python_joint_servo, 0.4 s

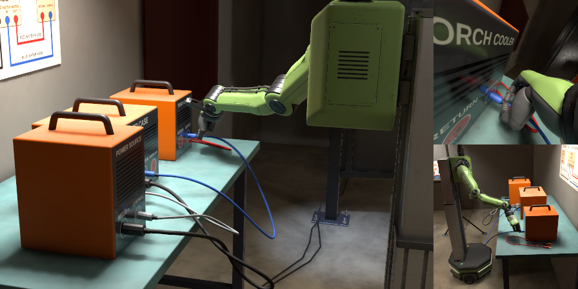R joints 32 44 41 -45 71, 537 -697 50, 30 -14 -94, 14 -97 19, 0, tips 18 35 107, 19 54 110, 7 45 64, -10 43 56. Torso joints 774. Base. Camera 38 1274 588, 21 -94 -27, -98 -22 1
arm.servo_j([0.555, 0.774, 0.716, -0.781, 1.244])
arm.gripper.move(0.000)
arm.move_thumb(0.018, 0.035, 0.107)
arm.move_index(0.019, 0.054, 0.110)
arm.move_middle(0.007, 0.045, 0.064)
arm.move_ring(-0.010, 0.043, 0.056)
torso.move(0.774)
base.move(0.000, 0.000, 0.000)

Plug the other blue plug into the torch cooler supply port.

arm.servo_j([0.571, 0.770, 0.695, -0.772, 1.233])
arm.gripper.move(0.014)
arm.move_thumb(0.017, 0.026, 0.106)
arm.move_index(0.017, 0.069, 0.108)
arm.move_middle(0.006, 0.043, 0.070)
arm.move_ring(-0.010, 0.041, 0.065)
